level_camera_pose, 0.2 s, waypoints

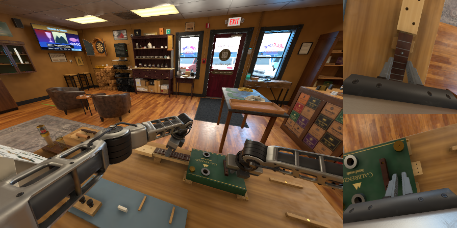R 283 454 344, 13 91 40, 95 0 -31, 12. L -14 447 457, -34 94 10, 31 1 95, 35. Base. Camera 516, 0 44 90, 100 0 0
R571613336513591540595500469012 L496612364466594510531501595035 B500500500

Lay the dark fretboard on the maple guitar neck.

R571615336513591539595500469012 L496614365466594511531501595001
